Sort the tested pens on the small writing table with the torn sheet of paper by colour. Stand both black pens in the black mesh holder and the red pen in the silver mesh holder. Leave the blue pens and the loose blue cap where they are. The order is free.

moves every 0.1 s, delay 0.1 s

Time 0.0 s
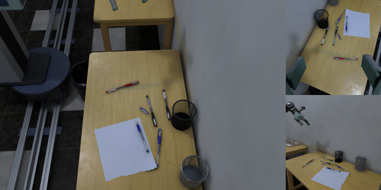C556 R492635425528571436410496457096e455601472

hold
B500495500
B500483500
B500467500
B500453499
B500444499
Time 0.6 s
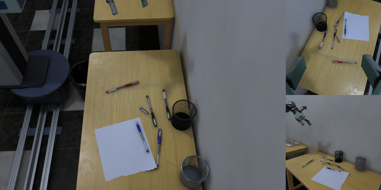C556 R492635416528571436410496457096e455601466

B501441499
B501444499
B500452499
B500466500
B500483500
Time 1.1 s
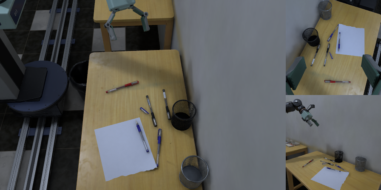C556 R493635386528572436410496457096e456601434

hold
hold
hold
hold
hold
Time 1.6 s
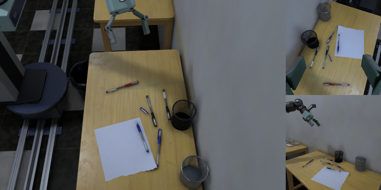C556 R493635386528571436410496457096e456601433

hold
R503507500501501500460
R506516500502502500460
R511532499503504500460
R515545499504505500460
R518557499505506500467
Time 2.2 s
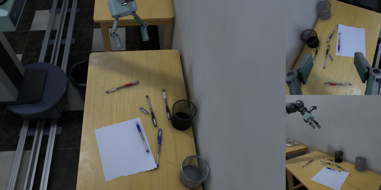C556 R495641385526573437409497459049e460608432

R520564500506507500500
R520567500506507501500
R519568499506507501500
R517565499506507501500
R515559499505507500500
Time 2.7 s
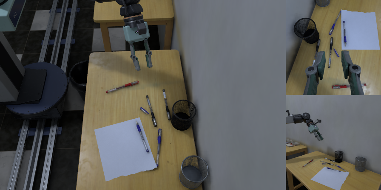C556 R503666385519577440405499468030e470625430

R511546500505507500500
R508532500504505500500
R504517500
R502507500501501500500
hold
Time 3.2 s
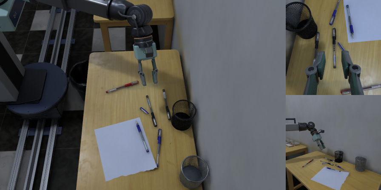C556 R508685385514581443403500476030e477640428

hold
hold
R499508500
R499517500
R499534500
R499546500
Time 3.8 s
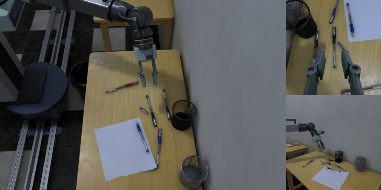C556 R508687385514581444403500476030e477642428

R499555500
R499555499
R500548499
R500537500
R500525500
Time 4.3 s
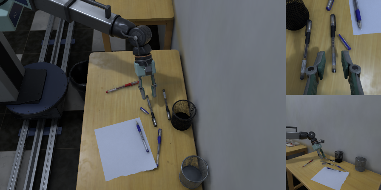C556 R507710384514581443403500476030e477663427

R500516501
hold
hold
hold
hold
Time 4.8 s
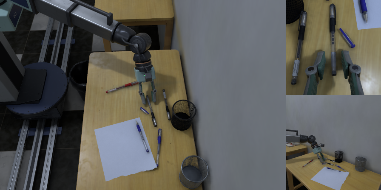C556 R508716385514581443403500476030e477666428

R500500500500500500470
hold
hold
hold
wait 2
R500495501
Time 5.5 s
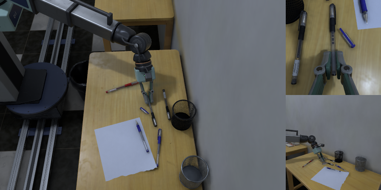C556 R507716385514581443403500476008e477666428

R499487502500501500500
R500474503502505496500
R501463504504513489500
R503455503506522482500
R505452501507527478500
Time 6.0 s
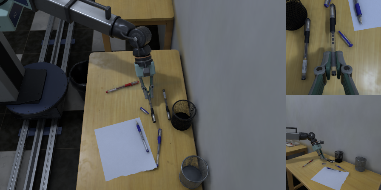C556 R508704386515582445401511489008e477656428

R508453499508530476500
R510455496509530475500
R512458494510531475500
R514460491510531475500
R516463489511531476500
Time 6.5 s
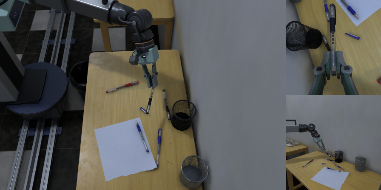C556 R511687385520583448414541531008e477642426

R517465487511531476500
R519468485512531477500
R519471484512531477500
R520473483512531477500
R521476482512531477500
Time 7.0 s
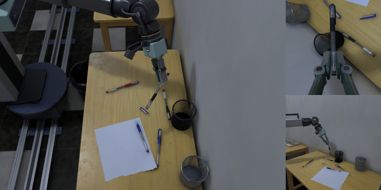C556 R520672378527583452461555574008e483627417

R522479481513531477500
R522482480514531477500
R522485480514531478500
R522488480515531478500
R522491480515531479500
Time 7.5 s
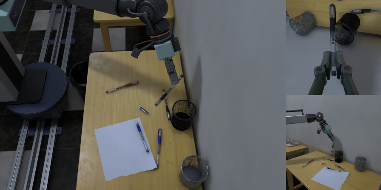C556 R529664370533583455516542589008e489620408

R521494480516531479500
R520497481516530479500
R519500483516529480500
R516502486514525483500
R513503489511520487500
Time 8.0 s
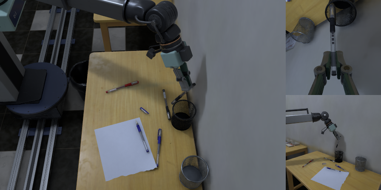C556 R538663362538583459562510578008e495619398

R508502493507513492500
hold
hold
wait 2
R500501500500500500500
hold
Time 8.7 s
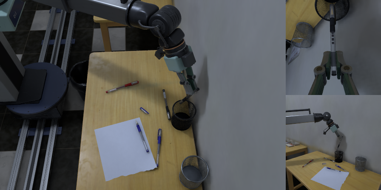C556 R540663360540583460571500571008e496619396

R500507500
R500514500
R500528499
R500539499
R500547499
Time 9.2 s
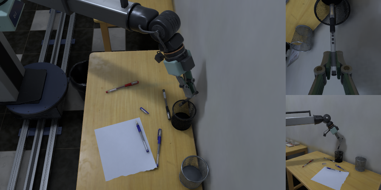C556 R540671360540583460571500571008e496626396

R500550500
R500543500
R500535501
R500523501
R500515500
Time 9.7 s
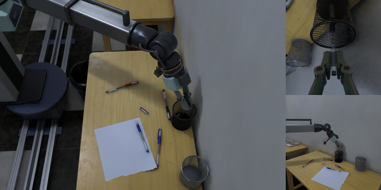C556 R540688360540583460571500570008e496640396

R500507500
hold
R500501500
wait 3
R500501500500500500521
hold
hold
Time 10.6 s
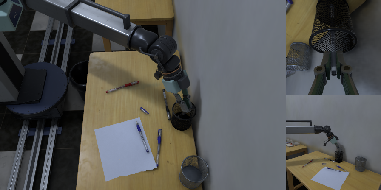C556 R540690360540583460571500571008e496643396

hold
hold
hold
hold
hold
R496492505
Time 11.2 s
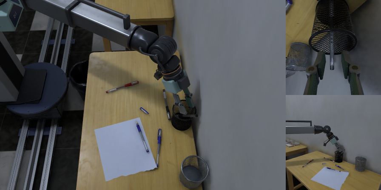C556 R540690360540583460571500571029e496644396

R492485510499499501500
R487478516494491506500
R486476519489482513500
R487479520485474519500
R488484520484470522500
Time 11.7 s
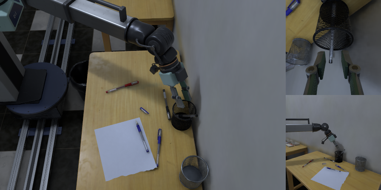C556 R536683365537583458561512578029e493636403

R490488519484468523500
R491490518484468523500
R491493518484468524500
R492495519485468524500
R492497520486468525500
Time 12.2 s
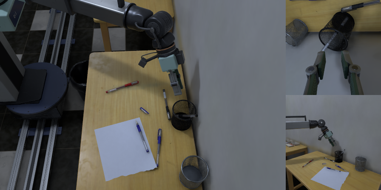C556 R532679374530584454510545589029e493632413

R492498519486468525500
R492501518487468526500
R493502518487468526500
R494504517488468526500
R494505517489468526500
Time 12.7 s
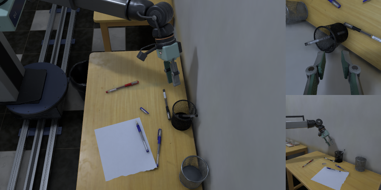C556 R528678381521583449452554569029e494633422

R495507517490468527500
R495508516490468528500
R495509514491468528500
R495510513492469528500
R495511512493470527500
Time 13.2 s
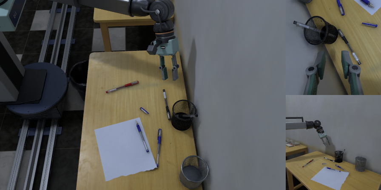C556 R526681388514582445413536532029e495635429

R496512510493472526500
R497510507495477522500
R498508505496483516500
R499504503498490509500
hold
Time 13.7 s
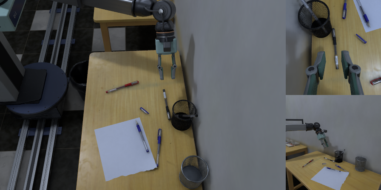C556 R524686392507581441400502491029e497641434

R500500500
hold
hold
R500508500
R500517500
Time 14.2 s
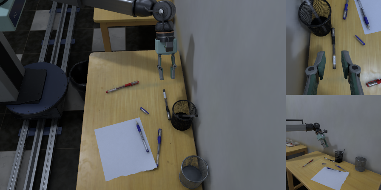C556 R524686392507580441401500489029e497641434

R500533500
R500546500
R500554500
R500554500
R500546500
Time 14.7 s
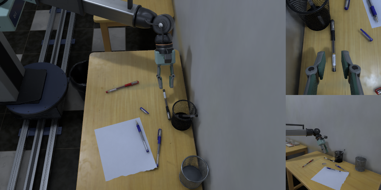C556 R524702392507580441401500489029e497653434

R500537500501500500500
R500525500
R500516500
R500508501
hold
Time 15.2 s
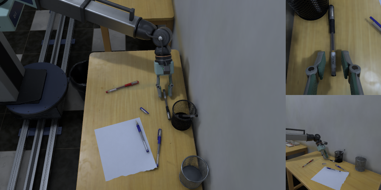C556 R524716392507581441401500489029e497667434

hold
hold
hold
R500500500500500500471
hold
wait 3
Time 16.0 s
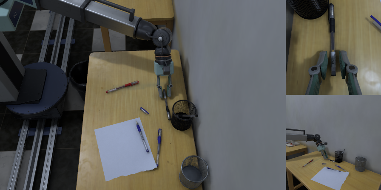C556 R524716392507581441401500489009e497667434

hold
R500499500
R499490502500501500500
R497479504500503498500
R496465505502510490500
R495455504503519482500
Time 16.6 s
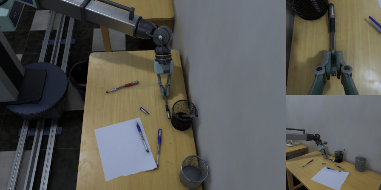C556 R524712393507581441400502491008e496662435

R496450500505526475500
R497448497506529472500
R498450493507530471500
R499452489508531471500
R500455485508531471500
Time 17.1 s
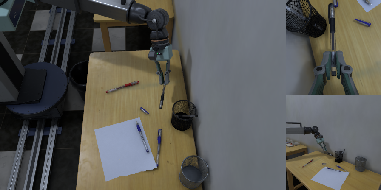C556 R522691392515582444412537530008e490642433

R501457481509531472500
R502460478510531472500
R504463476511531472500
R505468474511531472500
R507470472512530472500
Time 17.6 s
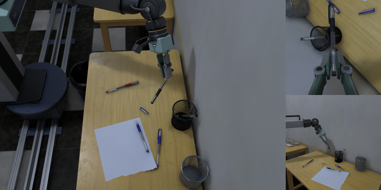C556 R523673384524582447456557569008e487628423

R509474471512530473500
R510477470513530473500
R511482470514530473500
R512487469515530473500
R513491469516530473500
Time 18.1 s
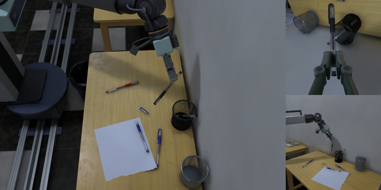C556 R527663372533580450509550586008e486621413

R515495470517530474500
R516500472517529475500
R516504475516527477500
R514506480514522481500
R511505486510516486500
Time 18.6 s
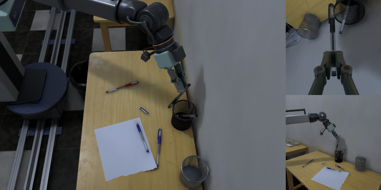C556 R534662359542578453563512577008e489621398

R507503493506509492500
hold
hold
hold
R500507500
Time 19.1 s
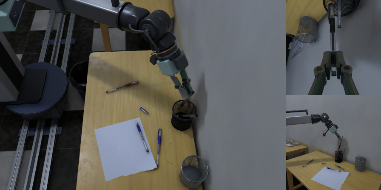C556 R536663356545577454571500570008e490622396

R500515500
R500529500
R500539500
R499547500
R499549500
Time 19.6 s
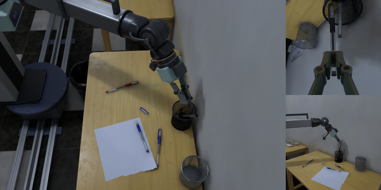C556 R536673356545577454571500570008e490629396

R499543501
R500535501500500499500
R500524501
R500515500
hold
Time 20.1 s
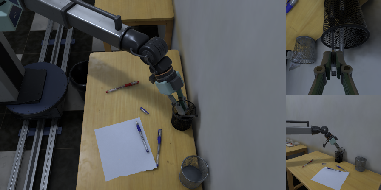C556 R536689357545577454571500570008e489646396

hold
hold
R500501500500500500521
hold
hold
hold
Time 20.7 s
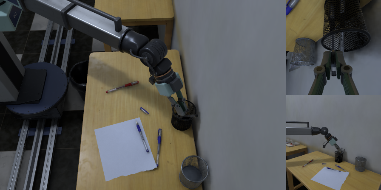C556 R536690356545577454571500570020e489646396

hold
R500499500
hold
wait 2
R496494504
R490487509501501500500
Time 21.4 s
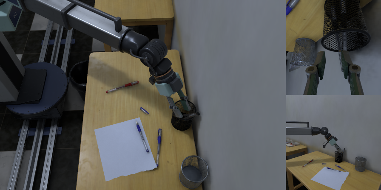C556 R536690356545577454571500570030e489646396

R479479517508506496500
R470476523515512492500
R463478526522519488500
R461482527526523487500
R459488527529526487500
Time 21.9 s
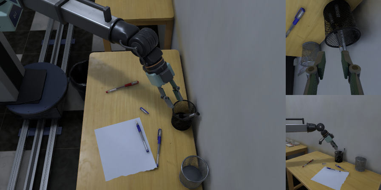C556 R525681365546580461580481557030e476636401

R458490527530527488500
R455493529530527490500
R453496529530527491500
R452498529530528492500
R453500529530528493500
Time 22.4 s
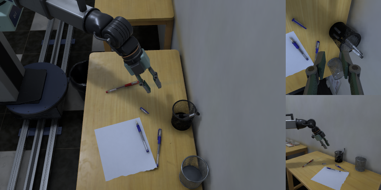C556 R506678377548585479588452507030e457631404

R453502528530528495500
R454505528531528496500
R455507527531528497500
R457508525531528498500
R460510524530528500500
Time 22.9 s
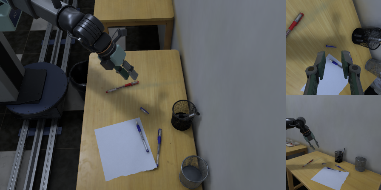C556 R488679387549587496577455455030e441632406

R464511522530528501500
R469512520530527503500
R473512516528525503500
R481511512523520503500
R487509508516515503500
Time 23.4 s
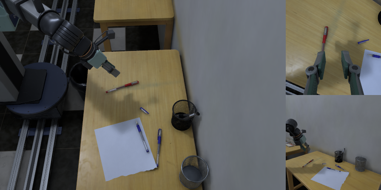C556 R472684397550585516547489412030e425638405

R494505504509508502500
hold
hold
hold
R500507500500500500500
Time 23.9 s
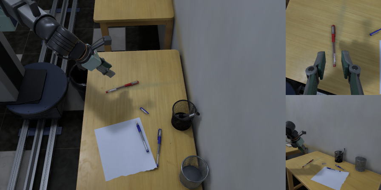C556 R470686399550584520538500407030e423639405

R500517500
R500533500
R500546501
R500553501
R499554501
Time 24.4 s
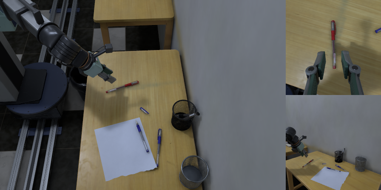C556 R470698399550584520538500407029e423647405

R499546500
R499537500
R500525500
R500516500
hold
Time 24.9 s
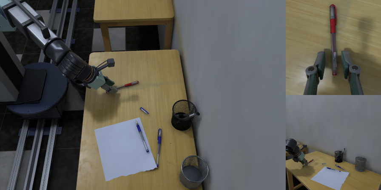C556 R469715399550584520538500407030e423664405

hold
hold
R500500500500500500470
hold
hold
hold
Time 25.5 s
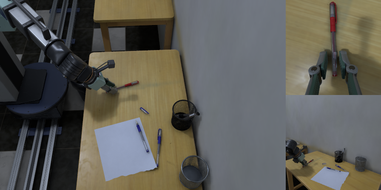C556 R469716399550584520538500407009e423664405

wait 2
R500499500
R499491499
R499480496498499500500
R501464489491492499500
R505452481483485498500
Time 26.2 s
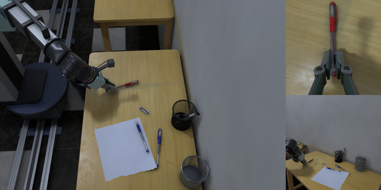C556 R469712398550584519538498408008e423659404

R514445471475478497500
R522444463472475497500
R531448456471473498500
R536453451472474500500
R541458447473475501500
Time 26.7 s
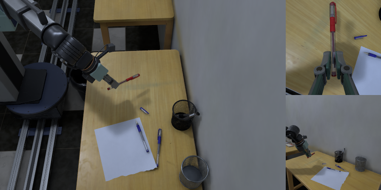C556 R477689384549587505565467432008e433639398

R543463446474477501500
R545467444475478502500
R546470444475478503500
R548473443476478504500
R549476443476479505500
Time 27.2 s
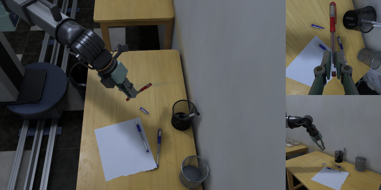C556 R494675363548587490582452470008e449628386

R550478443476479505500
R550481443476479506500
R550484443476478507500
R551486442476478508500
R551489441474477510500
